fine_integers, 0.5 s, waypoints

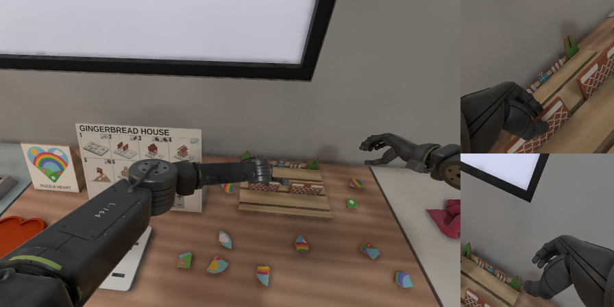R 542 -340 300, 30 36 -88, 94 4 33, 30, tips 12 18 104, 18 60 105, 4 60 105, -11 61 102, -23 62 92. L 589 -98 79, -1 -14 -99, -98 18 -2, 10, tips 13 -26 104, 18 -49 106, 4 -49 105, -11 -47 103, -24 -53 92. Base. Camera 134 4 700, 69 6 -72, 9 -100 0
54229,-34010,30048,-20293,-22457,-7500,2978,1223,1788,10410,1794,6029,10505,382,6023,10484,-1065,6054,10205,-2297,6192,9223,58916,-9801,7931,19478,-23401,1571,1033,1300,-2619,10441,1774,-4874,10566,380,-4949,10529,-1081,-4700,10268,-2358,-5282,9221,0,0,0

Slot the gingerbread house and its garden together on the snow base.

54225,-34013,30032,-20301,-22460,-7490,3013,1220,1798,10411,1792,6034,10503,385,6029,10481,-1062,6029,10203,-2297,6208,9223,58912,-9775,7853,19478,-23412,1556,0,1307,-3464,10286,1699,-4115,10457,380,-4493,10448,-1083,-3949,10177,-2276,-4220,9183,1,2,-1
